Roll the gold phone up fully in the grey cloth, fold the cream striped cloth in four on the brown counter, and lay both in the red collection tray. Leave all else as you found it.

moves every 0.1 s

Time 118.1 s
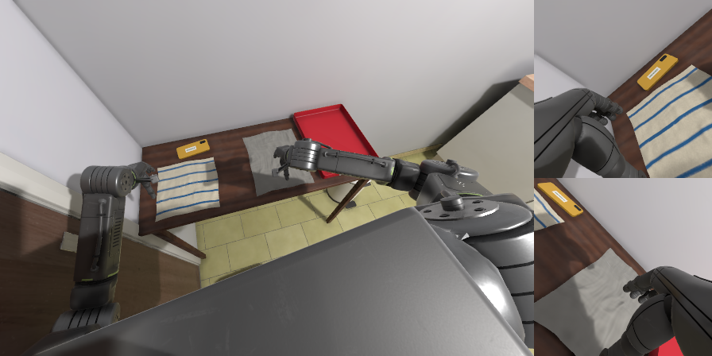C560 R513644345500600500465500594080t513490603i518589604m503590605r489590602l476588586e593593299 L408637325500600500535500406081t513510603i518411604m503410605r489410602l476412586e416617231

R500499499 L500499499
B502496499
B507487497
B514475495
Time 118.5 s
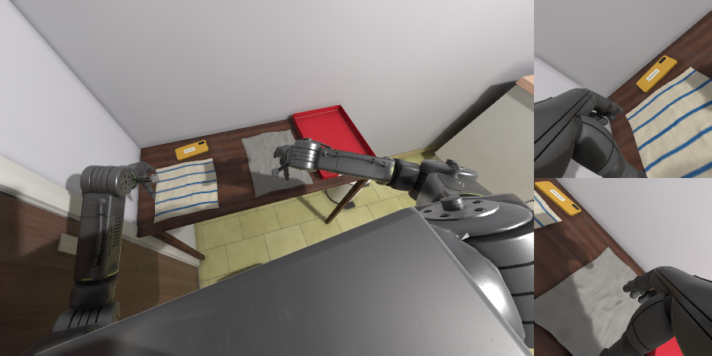C560 R513643345501600500465500594080t513490603i518589604m503590605r489590602l476588586e594593300 L409637326500600500535500406081t513510603i518411604m503410605r489410602l476412586e416617232

B521462493
B527452491
B530446490
B531445489
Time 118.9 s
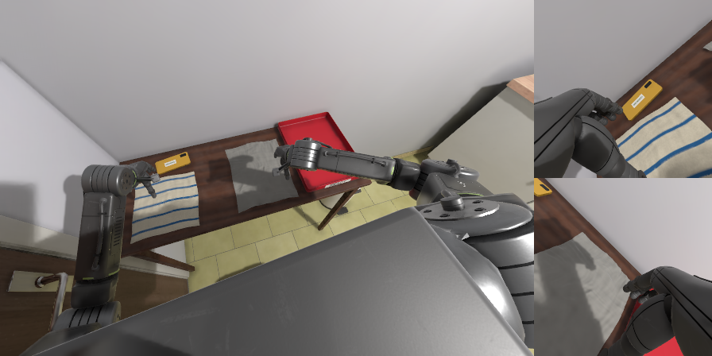C560 R513644345500600500465500594080t513490603i518589604m503590605r489590602l476588586e591593296 L409637325500600500535500406081t513510603i518411604m503410605r489410602l476412586e413617229

B530446489
B527452490
B522460492
B516471495
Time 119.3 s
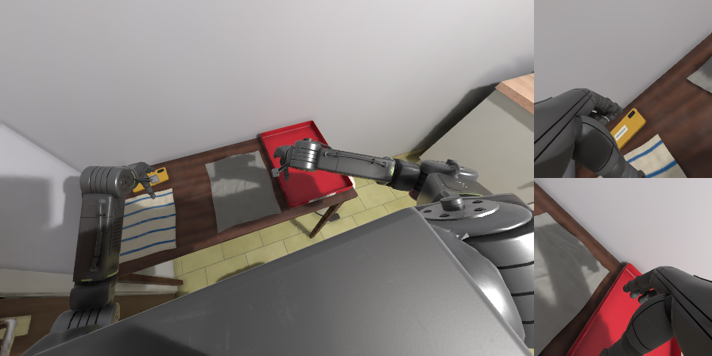C560 R512644344500600500465500594080t513490603i518589604m503590605r489590602l476588586e591593296 L408637324500600499535500406081t513510603i518411604m503410605r489410602l476412586e413617228

B509483497
hold
L497500496
hold
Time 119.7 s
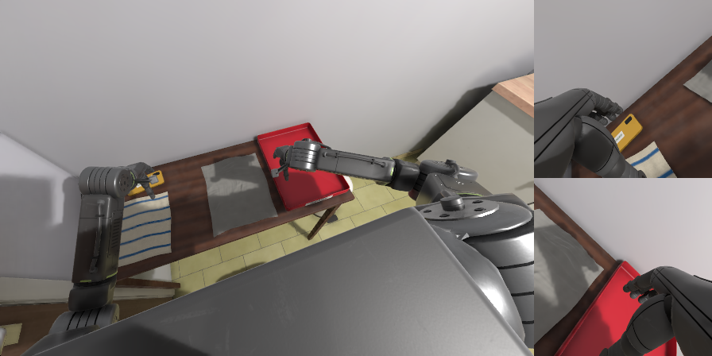C560 R512644344500600500465500594080t513490603i518589604m503590605r489590602l476588586e593593299 L408637324500600500535500406081t513510603i518411604m503410605r489410602l476412586e415617231

hold
hold
hold
hold
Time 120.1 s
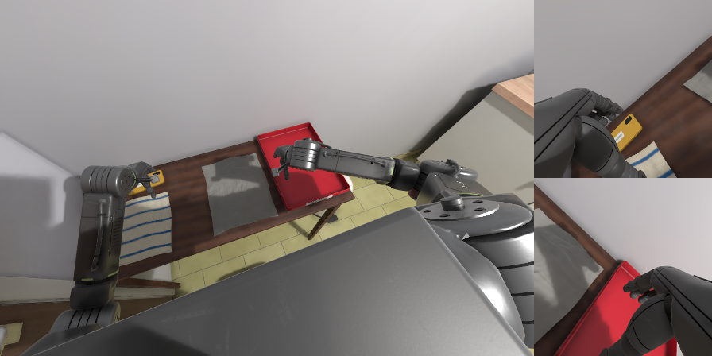C560 R513644345500600500465500594080t513490603i518589604m503590605r489590602l476588586e593593299 L408637325500600500535500406081t513510603i518411604m503410605r489410602l476412586e415617231

hold
hold
hold
hold
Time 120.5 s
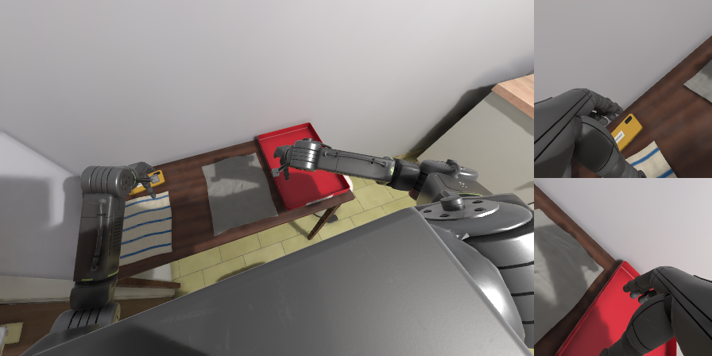C560 R513644345500600500465500594080t513490603i518589604m503590605r489590602l476588586e593593299 L408637325500600500535500406081t513510603i518411604m503410605r489410602l476412586e416617232

hold
R500497510t500505501i500495501m500494500r500495500l500496502 L489501506500498500500t500496501i500502501m500501500r500503500l500502501
R500494521500499500500t500511501i500489501m500489500r500489500l500492504 L477503512500495500500t500483504i500509503m500505501
R500491537500498500500t500511501i500487501m500488500r500488500l500492504 L460506522501491500500t500494501i500504501m500503500
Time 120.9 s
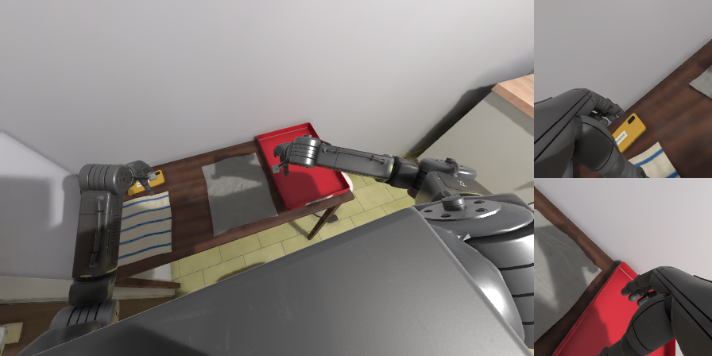C560 R513643348500600500465500594071t513497605i518580606m503581605r490582602l476582589e592593300 L404638327500600500537500407074t513502606i518416606m503413606r490413602l476414587e415616233

R501489550500497500500t500512500i500489500m500488500r500488500l500494503 L448509529501488500500t500503499i500499500
R501487558t500511500i500489500m500488500r500488500l501492502 L441510534501487501500
R501486562501497500500t500512500i500490500m500488500r500488500l501489502 L438510535501486501500
R501485562501497500500t500505500i500499500m500499500r500494500 L437509535501486501500
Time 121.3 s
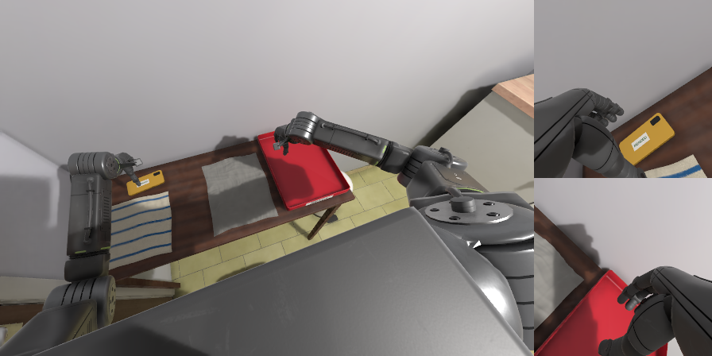C560 R513640366500600499462501592043t513511605i518567606m503567605r490567602l477571592e588590305 L387641337500600500549500413081t513507604i518413605m503414605r490413602l476414587e413612242

R501485560501497501500t501519497i500491499m500495499r500495500l500493500 L438508534501486501500
R501487552t500502500i500496500m500496500l500498500 L445507530501487501500
R501489541501498501500t500504500m500497500l500498500 L456506524501490501500
R501493526t500495501m500498500 L472504515501493501500
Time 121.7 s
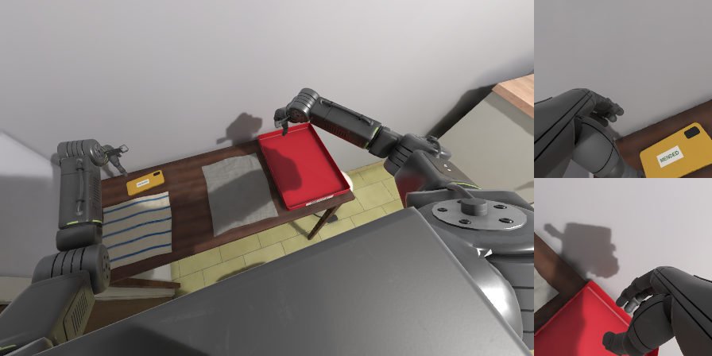C560 R513636381500600499460501592033t513518604i518563606m503564605r490564602l477567592e582588311 L372644346500600500560500420081t513508604i518413605m503414605r489413602l476414587e410603256

Rm500499500 L485501507
Rt500498500
hold
R500499499
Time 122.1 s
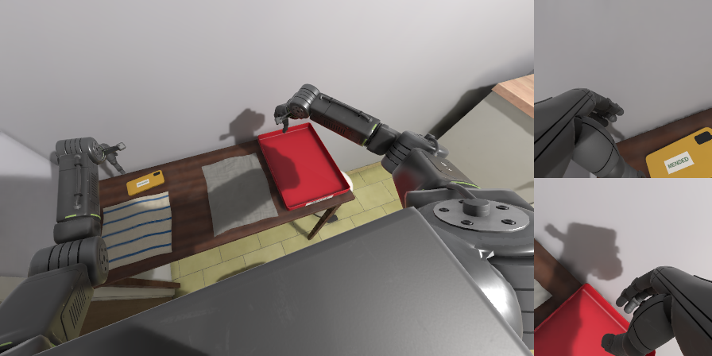C560 R514635384500600500459500591035t513516604i518563606m503563605r490564602l477566592e580588313 L368644348499600501562501422081t513508604i518413605m503414605r489413602l476414587e410601259

hold
hold
hold
R500499498 L501499498
L501498497
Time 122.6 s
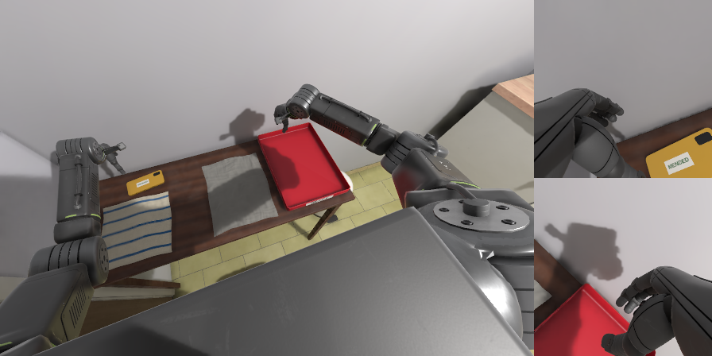C560 R513636384500600500459500591035t513516604i518563606m503563605r490564602l477566592e580588313 L368644348499600501562501422081t513508604i518413605m503414605r489413602l476414587e410601259

hold
R500499498
hold
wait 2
R500501499 L500501499
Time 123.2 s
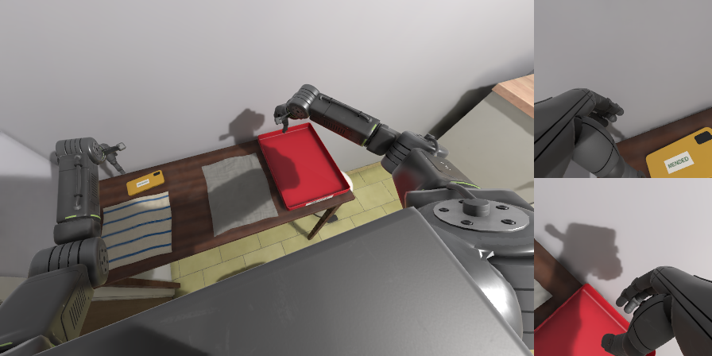C560 R513635384500600500459500591035t513516604i518563606m503563605r490564602l477566592e580588313 L368644348499600501562501422081t513508604i518413605m503414605r489413602l476414587e410601258

R500506499e499504503 L500506499e500505502
R500514499e499513503 L500515499e500514502
R500523499e499522502 L501524499e500523502
R501531499e497529501 L500532499e501527502
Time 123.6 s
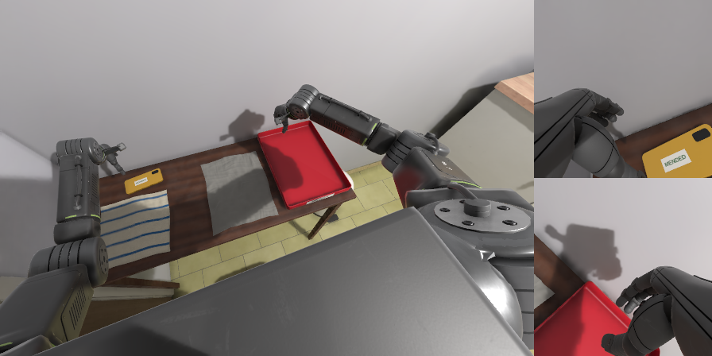C560 R513636384500600500459500591035t513516604i518563606m503563605r490564602l477566592e580586313 L368644348499600501562501422081t513508604i518413605m503414605r489413602l476414587e410600259

R501533499e497531500 L500533499e501528502
R501533499e497531500 L500532499e501528502
R500531498e497530501 L501530498e501528502
R500528498e497529501 L501528498e500527502
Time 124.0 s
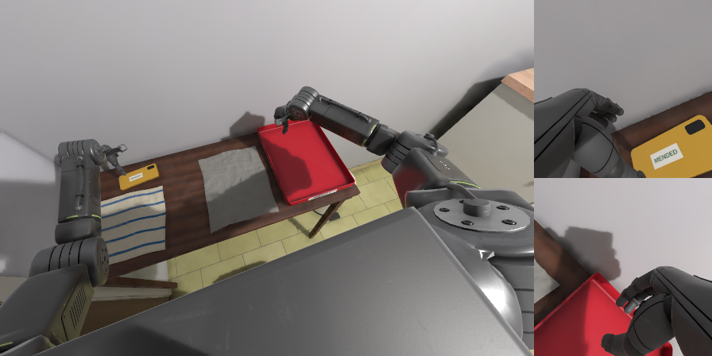C560 R513637384500600500459500591035t513516604i518563606m503563605r490564602l477566592e580586313 L368646348499600501562501422081t513508604i518413605m503414605r489413602l476414587e410600259

R500527498e497528501 L501527498e500526502
R500525499e497527501 L500526499e500525502
R500525499e498527502 L500525499e500525502
R500523499e498526502 L500523499e500526502
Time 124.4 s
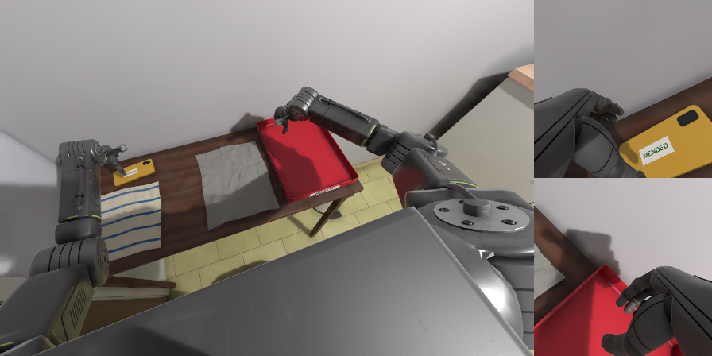C560 R513637384500600500459500591035t513516604i518563606m503563605r490564602l477566592e580588313 L368646348499600501562501422081t513508604i518413605m503414605r489413602l476414587e410601259

R500517499e499523502 L500517499e499523502
hold
hold
hold
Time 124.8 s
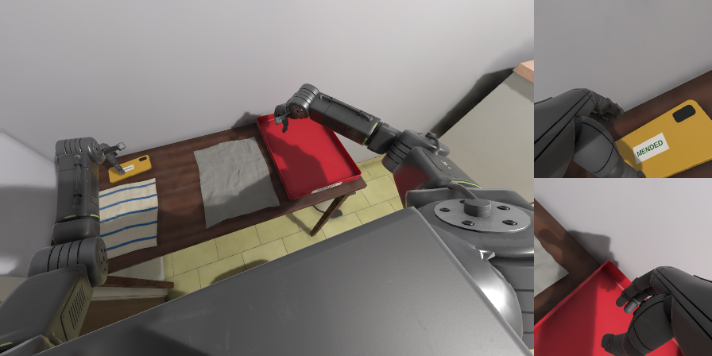C560 R513635384500600500459500591035t513516604i518563606m503563605r490564602l477566592e580587313 L368644348499600501562501422081t513508604i518413605m503414605r489413602l476414587e410601259

hold
L504504501500506500500
L508510503500512500500
L510518504500516500500
L510524504501515500500
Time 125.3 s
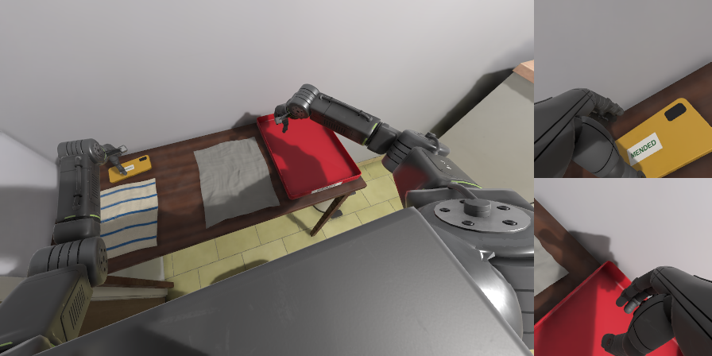C560 R513635384500600500459500591035t513516604i518563606m503563605r490564602l477566592e580587313 L369647349499600501555501416081t513508604i518413605m503414605r489413602l476414587e409601259

L507525502501511500500
L504523501
L502516499
L501509499
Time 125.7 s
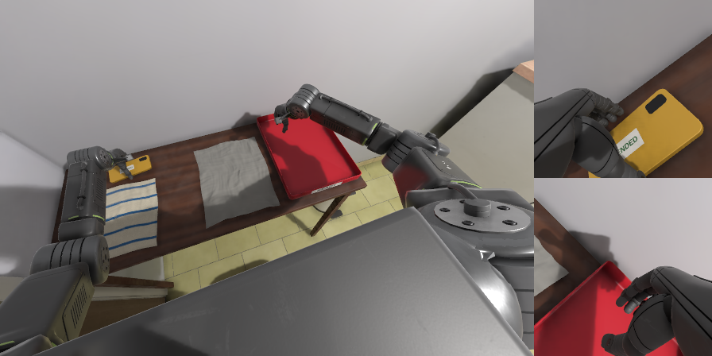C560 R513635384500600500459500591035t513516604i518563606m503563605r490564602l477566592e580587313 L371654350499600501546502411081t513508604i518413605m503414605r489413602l476414587e410600260

hold
hold
hold
L501500499t500495501i500503501m500503500r500503500
L501501499t500493501i500508500m500508500r500508500l500504502
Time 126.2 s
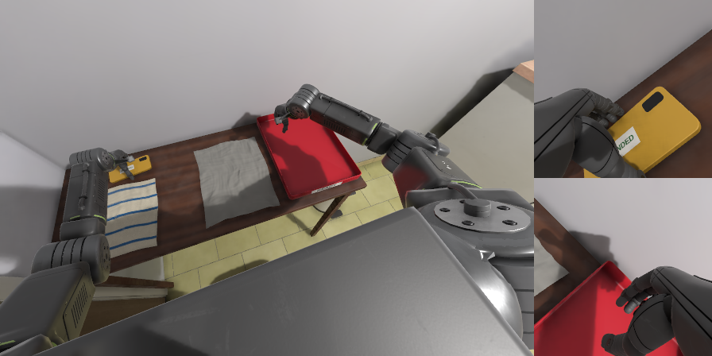C560 R513635384500600500459500591035t513516604i518563606m503563605r490564602l477566592e580587313 L371655350499600501546502411078t513505604i518415606m503415605r490415602l476414587e411600260

Li500511500m500511500r500512500l500507503
Lt500496500i500509499m500505500r500505500
Lt501500500i500494500m500505500r500505500l501506503
Lt500494501i500501500m500501500r500501500l501505502
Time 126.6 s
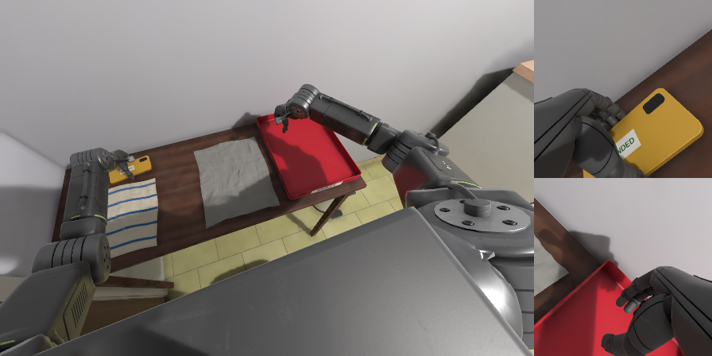C560 R513635384500600500459500591035t513516604i518563606m503563605r490564602l477566592e580587313 L371655350499600502546502411071t513504604i518419606m503422605r489423602l477422591e411600260

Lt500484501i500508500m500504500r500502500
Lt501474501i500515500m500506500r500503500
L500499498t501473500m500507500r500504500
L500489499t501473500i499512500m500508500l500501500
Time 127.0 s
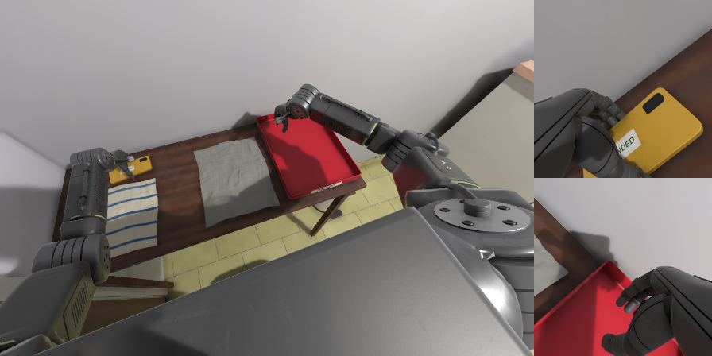C560 R513635384500600500459500591035t513516604i518563606m503563605r490564602l477566592e580587313 L371655350499600501546501411066t513501605i518423606m503423605r489423602l477425591e410600260

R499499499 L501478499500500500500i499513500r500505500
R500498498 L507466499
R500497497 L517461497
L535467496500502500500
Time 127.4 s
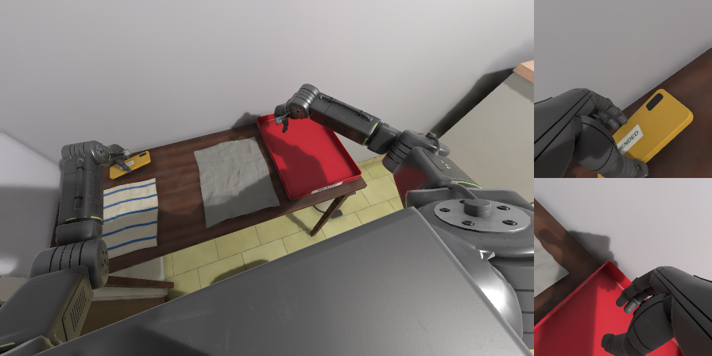C560 R513635384500600500459500591035t513516604i518563606m503563605r490564602l477566592e581587313 L374646350499600501546502411040t513483606i517433606m503429605r489427602l477426591e410602258

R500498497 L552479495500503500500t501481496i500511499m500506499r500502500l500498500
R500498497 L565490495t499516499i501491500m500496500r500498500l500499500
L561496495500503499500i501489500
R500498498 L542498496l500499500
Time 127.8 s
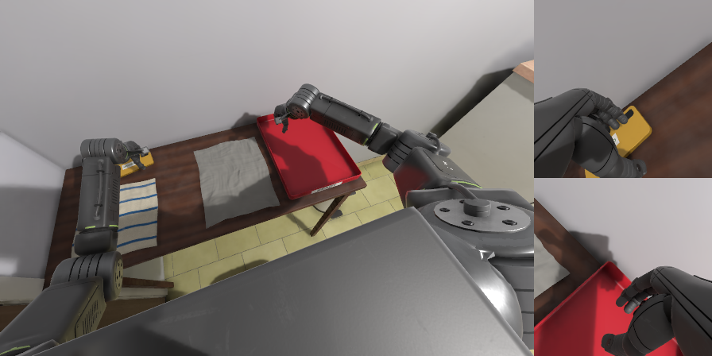C560 R513635384500600500459500591035t513516604i518563606m503563605r490564602l477566592e580587313 L392642349499600501544502410052t512491605i518427606m503426605r489426602l477425592e415608254

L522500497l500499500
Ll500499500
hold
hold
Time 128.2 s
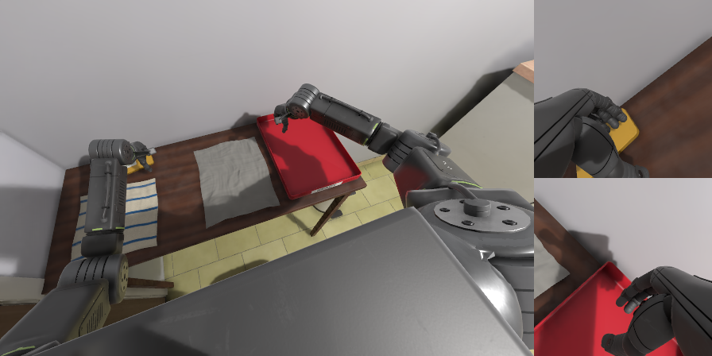C560 R513635384500600500459500591035t513516604i518563606m503563605r490564602l477566592e581587313 L395642348500600501543501410057t512495604i518426605m503426605r489426602l477424591e417609253

L487500502500498500500t500504500i500497500m500497500r500496500l500497499
L472502506500497500500t500509500i500491500m500491500r500491500l500493497
L456504511500495500500t500512500i500489500m500488500r500488500l500492497
L448505513500494500500r500492500l499493497
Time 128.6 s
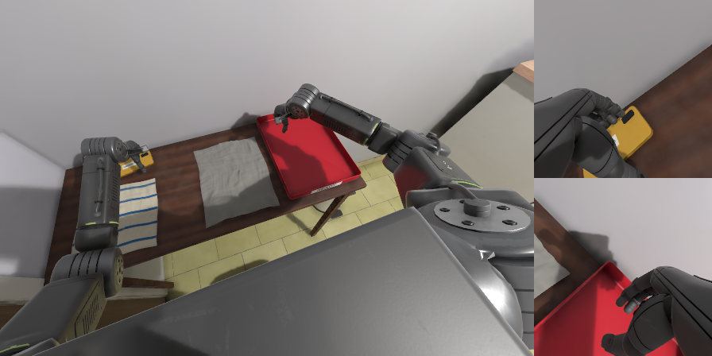C560 R513635384500600500459500591035t513516604i518563606m503563605r490564602l477566592e580587313 L389643350500600501545501411074t512504605i518417606m503417605r489417602l477418589e415607256

L448505513500494500500m500496500
L454503511500495501500l500498499
L468501507
L483500503501498501500
